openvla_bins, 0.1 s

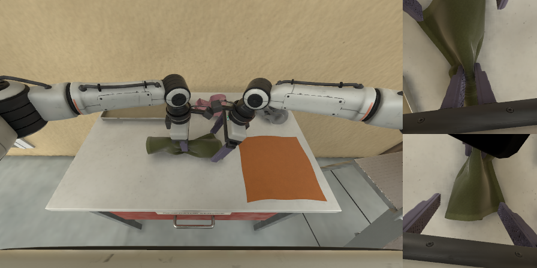R 49 38 578, -34 53 78, 2 -82 57, 113. L -62 44 585, 0 57 82, -1 82 -57, 17. Base. Head 0 52. Camera 1330, 0 -62 -79

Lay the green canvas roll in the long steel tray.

128 129 129 128 128 128 225 128 128 128 128 128 128 20 128 128 128 128 128
